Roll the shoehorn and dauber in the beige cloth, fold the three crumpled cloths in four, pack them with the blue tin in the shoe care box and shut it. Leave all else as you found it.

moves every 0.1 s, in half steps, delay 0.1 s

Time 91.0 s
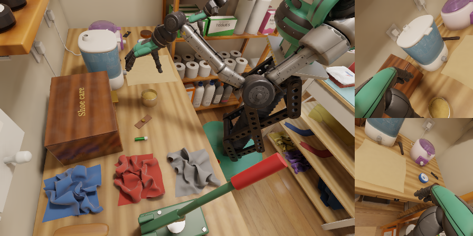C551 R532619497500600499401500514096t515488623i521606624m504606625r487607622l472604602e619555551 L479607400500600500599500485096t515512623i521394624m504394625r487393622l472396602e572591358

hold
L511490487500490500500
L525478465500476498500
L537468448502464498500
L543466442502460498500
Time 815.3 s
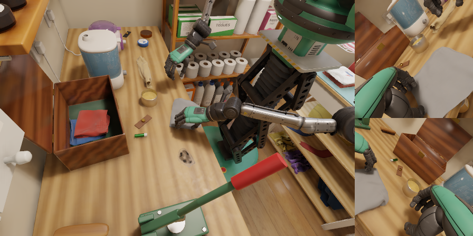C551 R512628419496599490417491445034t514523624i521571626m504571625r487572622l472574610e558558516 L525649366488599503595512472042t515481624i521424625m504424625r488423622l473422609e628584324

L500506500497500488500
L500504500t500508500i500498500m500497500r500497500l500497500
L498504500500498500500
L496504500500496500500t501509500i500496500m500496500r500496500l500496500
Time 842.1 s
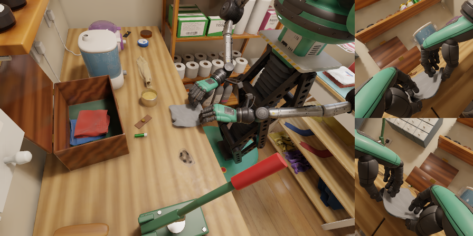C551 R536646393460582459434444451012t515532625i521559626m504560626r487558622l473562609e578585501 L545647375445582514582557492012t515468625i521441626m504441625r488441622l472439609e667589352

Rt500506500i500494500m500494500r500494499l500494500 Lt500495500i500507500m500505500r500505500l500506500
Rt500506500i500494500m500494500r500494499l500494500 Lt500494500i500507500m500505500r500505500l500506500
Rt500506500i500494500m500494500r500494500l500494500 Lt500494500i500507499m500506500r500505500l500506500
Rt500506500i500493499m500494500r500495500l500494500 Lt500494499i500507498m500506499r500506500l501506500
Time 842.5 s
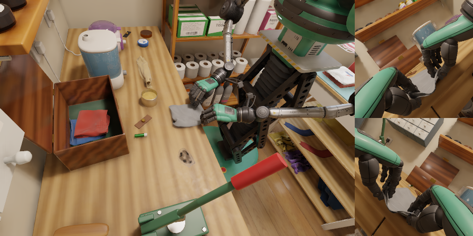C551 R537646393460582460434444451001t515537625i521553626m504553626r487550622l472555610e578585502 L545647375445583514583556492002t515464625i521448626m504446626r488447622l472446610e667588351

R500500500t500508499m500494499l500494500 Lt500491499m500506499r500506500l501505500
Rt500509498m500497498 Lt500490497m500502498
Rt501519493i499489496m501495497 Lt501479493i499511496m500505497
Rt502529487i498484493m501492495 Lt503469487i498517493m500508496
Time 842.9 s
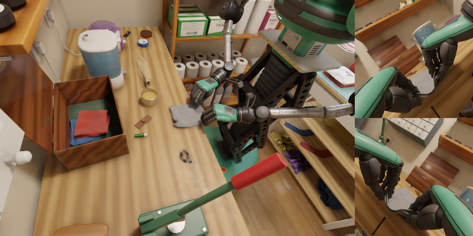C551 R537646393460582460434444451000t516538626i522552626m504552626r487547621l472549610e578585502 L545647375445583514582556492000t515463626i521449626m504448626r488452622l473451610e667588351

Rt503533484i497481491m501490495 Lt503466485i498519492m501509496
Ri497482492
hold
hold
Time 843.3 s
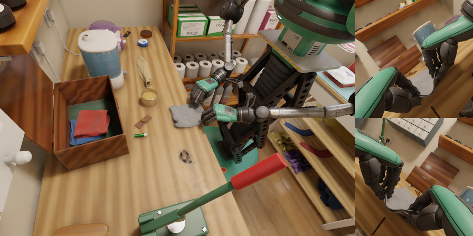C551 R537646393460582460434444451000t515538626i521551626m504551626r487547621l472549610e578585502 L545647375445583514582556492000t514463626i520449626m505450626r488453622l473451610e667588351

hold
R498484502502500496500 L494482497502500498500
R497468506503500492500 L489466491503500494500
R490454505505500485500 L485452489503500488500
